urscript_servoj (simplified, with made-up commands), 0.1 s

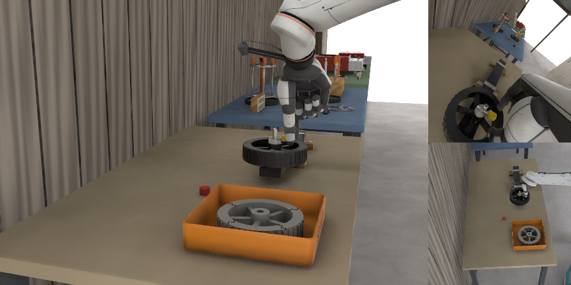R joints 13 40 70 -58 68 62, 757 -269 120, 0 -1 -100, 25 -97 1, 25, tips 21 34 177, 21 100 178, 9 62 103, -14 58 90, -31 56 81. Torso joints 491. Camera 269 808 382, 54 -81 -24, -83 -55 0
servoj([0.2209, 0.6906, 1.2147, -1.0140, 1.1948, 1.0734])
rq_move(207)
set_thumb([0.021, 0.034, 0.177])
set_index([0.021, 0.100, 0.178])
set_middle([0.009, 0.062, 0.103])
set_ring([-0.014, 0.058, 0.090])
set_little([-0.031, 0.056, 0.081])
set_torso([0.491])

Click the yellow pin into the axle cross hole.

servoj([0.2268, 0.6331, 1.3103, -1.0129, 1.1493, 1.1039])
rq_move(208)
set_middle([0.009, 0.062, 0.105])
set_ring([-0.014, 0.058, 0.092])
set_little([-0.030, 0.056, 0.082])
